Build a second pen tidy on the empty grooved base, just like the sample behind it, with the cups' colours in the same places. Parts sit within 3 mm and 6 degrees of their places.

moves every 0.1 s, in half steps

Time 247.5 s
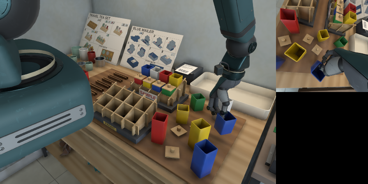C531 R571595373518580443476560576000t519557617i524566600m503569606e521470354

hold
hold
hold
R494478499500496500500
R484454501500488500500
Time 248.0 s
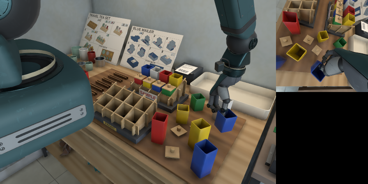C531 R570592373519580443475560576000t519557617i524566600m503569606e520468354

R461436506502472499500
R440434511502456499500
R422444513500444500500
R413456514500436500500
R412468515500434500500
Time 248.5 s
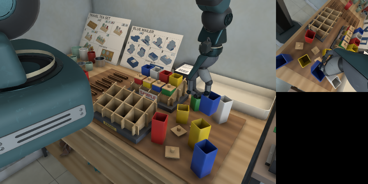C531 R553578377544580458445560557000t519557617i524566600m503569606e507449354

R412476515500434500500
R409484514498434501500
R409488514500434500500
R411490513499434498500
R411494513499434498500
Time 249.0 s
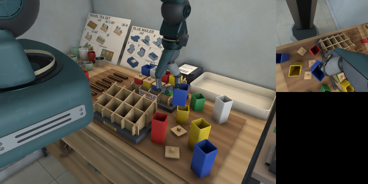C531 R530574382561579491423561515000t519557617i524566600m503569606e493438355

R409498514499434498500
R410500516499434498500
R411502513499434498500
R411506513499434498500
R411512513499434498500
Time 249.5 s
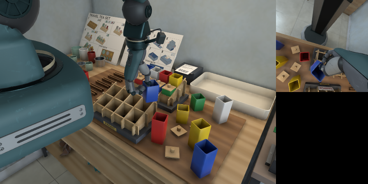C531 R509575387558578524427563473000t519557617i524566600m503569606e480434358

R411516513499436498500
R412524512501438497500
R418532510501442497500
R443538508500458500500
R470540505500478500500
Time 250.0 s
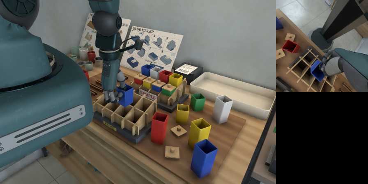C531 R487583391538577551452563440000t519557617i524566600m503569606e472436367

R489526502
R497510499
R499500498500500500500
hold
hold
R501500502
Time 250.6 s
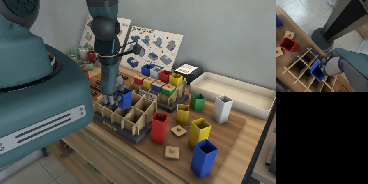C531 R486585391538577551453564439000t519557617i524566600m503569606e472439370

hold
hold
hold
R498504501498500501500
R497510499496498501500
R499512498
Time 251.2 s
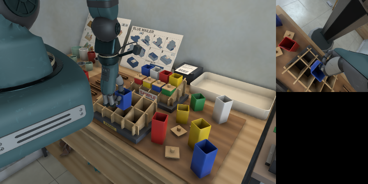C531 R486586392537578550453563438000t519557617i524566600m503569606e472440371

R500512500498500501500
R501514502
R500518500
R500520500
R500522500
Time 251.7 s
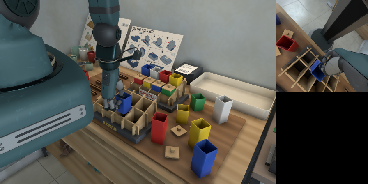C531 R486590392537579550453562437000t519557617i524566600m503569606e473444374

R499524498
R499524498
R500514500
hold
hold
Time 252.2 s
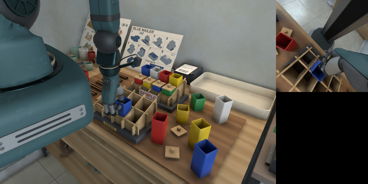C531 R486595392537579550453562437000t519557617i524566600m503569606e474448378

hold
R499512498
R499524498
R500528500
R500526500
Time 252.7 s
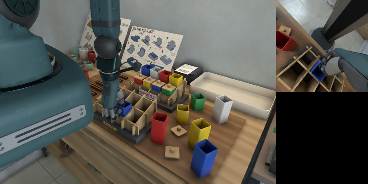C531 R486599392537579550452562437000t519557617i524566600m503569606e475451380

R499520498
R499514498
R500508500
hold
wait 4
Rt498487506i500499500m500499500
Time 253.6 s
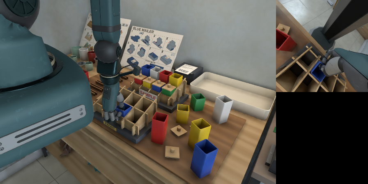C531 R486602392537579550453562437000t519557617i524566600m503569606e476455382

Ri500499500m500499500
Rt498486506i500501500m500501500
Rt498488504i500501500m500501500
Rt498492502
Rt499496500
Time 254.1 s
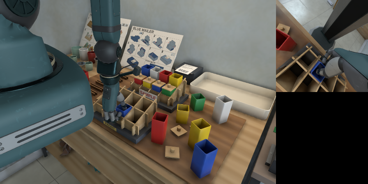C531 R486602392537579550453562437014t516539625i524566600m503569606e476455383

hold
hold
hold
R499492498
R496482498
R492464505
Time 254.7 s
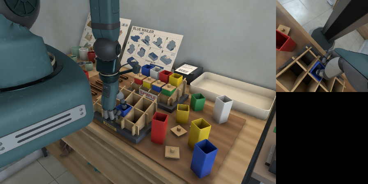C531 R485600391537579550453562437015t515538624i524566600m503569606e475453381

R486448519
R467448548
R445458577500502500500
R434470596
R431478600498502501500
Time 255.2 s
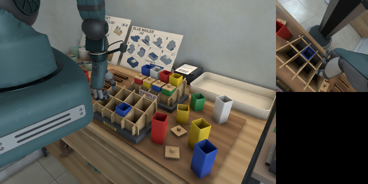C531 R473588409537579549452562438015t515538624i524566600m503569606e463445378

R430484601498502501500
R428486602500502500500
R428490602500502500500
R428492602500502500500
R430496601500502500500
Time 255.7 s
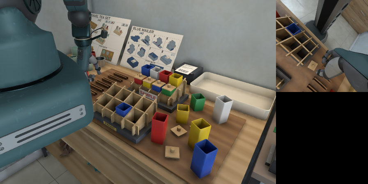C531 R455585435538580547450560438015t515538624i524566600m503569606e450450383

R430500601
R428502602500502500500
R428504602
R430508601503502501500
R431514600503502501500
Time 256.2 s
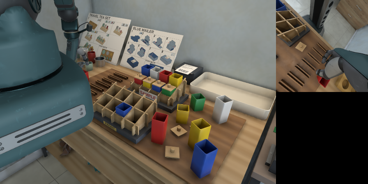C531 R438586460539580546449560439015t515538624i524566600m503569606e440466392

R436524592
R446534581500502500500
R466544551
R487546520
R499530506
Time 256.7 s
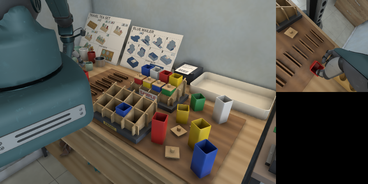C531 R427596476540580545448560439015t515538624i524566600m503569606e434491398

hold
hold
hold
hold
R499502498
hold
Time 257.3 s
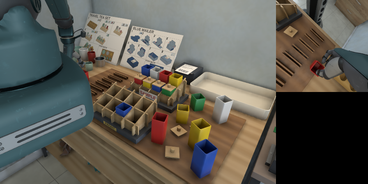C531 R427597476539580545448560440015t515538624i524566600m503569606e434492398

hold
hold
R501516497
R499532498
R499542498
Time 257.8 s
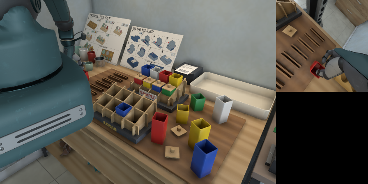C531 R426600476539580545448560440015t515538624i524566600m503569606e434494399

R500538500
R504530502
R506520506
R505512504
R501504502
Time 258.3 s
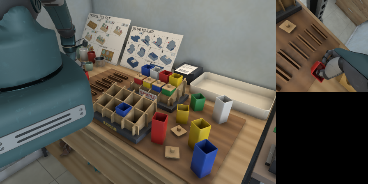C531 R427607477539580545448560440015t515538624i524566600m503569606e434502399

hold
hold
Rt502513495
Rt502514495
Rt502513494
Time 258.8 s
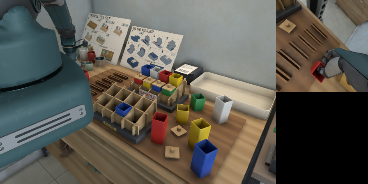C531 R427607477539580545448560440004t517549620i524566600m503569606e434502399

Rt503512494
Rt502511495
hold
Rt502509495
Rt502509494
Rt502509495i500499500m500499500
Rt502508495
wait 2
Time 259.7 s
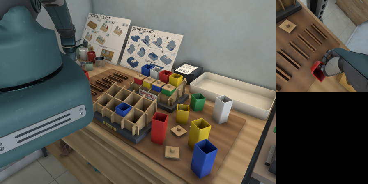C531 R427607477539580545448560440000t519557617i524567600m503570606e434502399

R500488500
R500474500
R500460500
R500458500
R500472500
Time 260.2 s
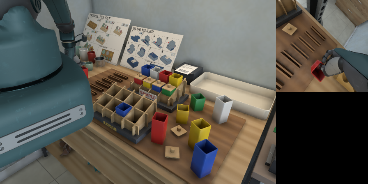C531 R427600477539580546448560440000t519558616i524567600m503570606e434495399

hold
hold
hold
R508480487500498500500
R517462472
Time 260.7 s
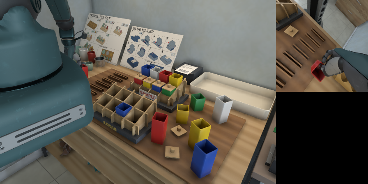C531 R428597475539580546448560439000t519558616i524567600m503570606e435492398

R532452446
R545456423500498500500
R554458407
R559464400500496500500
R561470396
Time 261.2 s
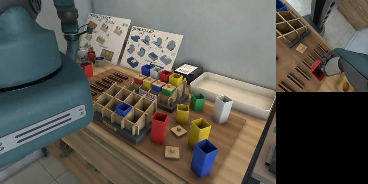C531 R440586454538579548450561439000t519558616i524567600m503570606e440464391

R562474395500498500500
R562478395500498500500
R562482395500496500500
R562486395
R562490395500498500500
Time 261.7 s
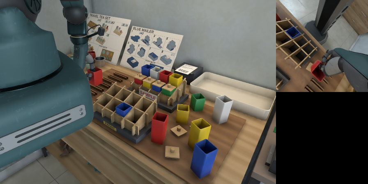C531 R455582428536579550451562438000t519558616i524567600m503570606e449445379

R560496401500498500500
R553504413500498500500
R538518437500498500500
R522526464
R509520485
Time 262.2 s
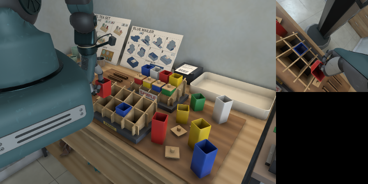C531 R466585409536578551453563438000t519558616i524567600m503570606e456441375

R502508496
hold
hold
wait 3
R500504500
R500510500500498500500
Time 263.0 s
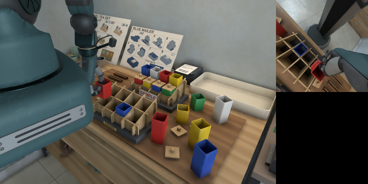C531 R466585409536578551453562438000t519558616i524567600m503570606e456442376

R500514500
R500512500
R500514500
R500516500
R500520500
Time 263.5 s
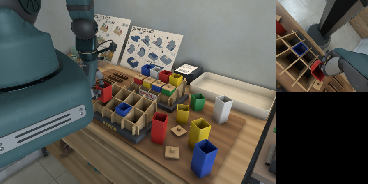C531 R466589409535578551453562437000t519558616i524567600m503570606e457445379

R499522498
R499524498
R500524500
hold
R502504499
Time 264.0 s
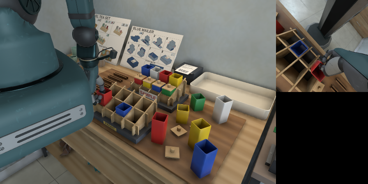C531 R466595409535578551453562437000t519558616i524567600m503570606e457450383

hold
R499500498
R500502500
R500512500
R499522498
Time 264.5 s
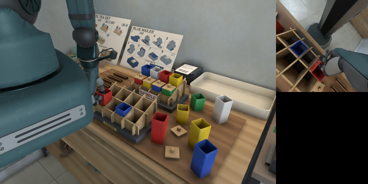C531 R466596409535578551453562437000t519558616i524567600m503570606e457451384

R497526499
R497526499
R500520500
R502516499
R500508500
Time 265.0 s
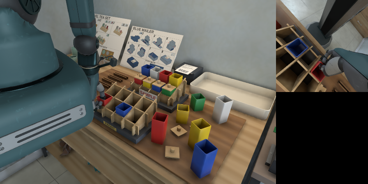C531 R466602409535578551453562437000t519558616i524567600m503570606e457456387

hold
hold
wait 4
Rt497487506i500499500m500499500
Ri500499500m500499500
Rt497487506i500501500m500501500
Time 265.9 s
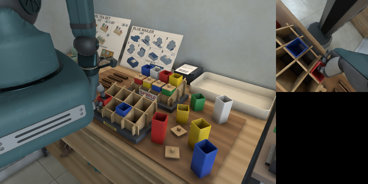C531 R466602409535578551453562437003t518549621i524566600m503569606e457456387

Rt498493503i500501500m500501500
Rt499499501
Rt500501499
Rt501502499
hold
Rt500501500
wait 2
R499492498
R499482496
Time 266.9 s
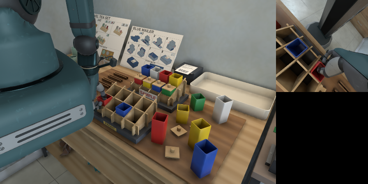C531 R466601408535578551453562437008t517546622i524567600m503570606e457456387

R502464496
R512448500500502500500t500499500
R543440508500510500500
R577444512500518500500
R603456514500522500500
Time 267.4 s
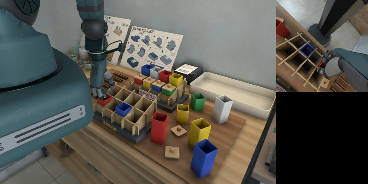C531 R477588409540578548448563442009t516545622i524567600m503570606e462446379

R614468516498524501500
R616478517498526501500
R617484519500528500500
R619490518500528500500
R619494518498526501500
